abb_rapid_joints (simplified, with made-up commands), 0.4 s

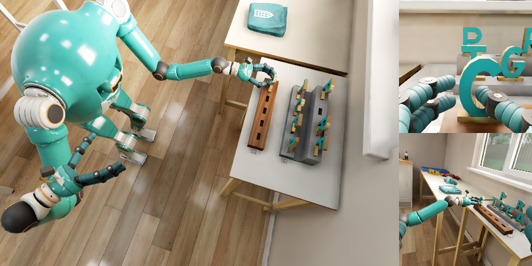R joints 37 41 65 130 -56 93 -118, 341 -301 1078, 44 89 -7, 88 -42 22, 126, tips 0 -75 146, 12 74 147, -12 74 147. L joints 58 1 23 90 9 -27 70, 764 257 867, 100 2 -1, 2 -100 -4, 20, tips 0 19 145, 12 -19 146, -12 -18 146. Torso joints 362. Base. Camera 647 -389 1647, -12 36 -92, 95 31 0
T_ROB_R: MoveAbsJ [36.6,40.8,65.1,129.8,-56.0,93.1,-117.7], v10, fine, tool0;
T_ROB_R: g_MoveTo 126.1;
T_ROB_R: Set_thumb [0.0,-74.9,145.6];
T_ROB_R: Set_index [11.5,73.6,146.7];
T_ROB_R: Set_middle [-11.5,73.6,146.7];
T_ROB_L: MoveAbsJ [57.5,1.5,23.3,89.9,8.9,-27.0,70.2], v10, fine, tool0;
T_ROB_L: g_MoveTo 20.4;
T_ROB_L: Set_thumb [0.0,19.2,145.1];
T_ROB_L: Set_index [11.5,-18.9,146.1];
T_ROB_L: Set_middle [-11.5,-17.7,146.0];
Set_torso [361.9];
Set_base [0.0,0.0,0.0];

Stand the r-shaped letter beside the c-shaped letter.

T_ROB_R: MoveAbsJ [36.6,40.9,65.1,129.8,-56.0,93.1,-117.6], v10, fine, tool0;
T_ROB_L: MoveAbsJ [52.4,-0.3,21.6,99.6,7.6,-31.3,72.0], v100, fine, tool0;
T_ROB_L: g_MoveTo 30.8;
T_ROB_L: Set_thumb [0.0,25.0,145.6];
T_ROB_L: Set_index [11.5,-22.8,146.3];
T_ROB_L: Set_middle [-11.5,-23.1,146.6];
Set_base [-0.1,0.0,0.0];
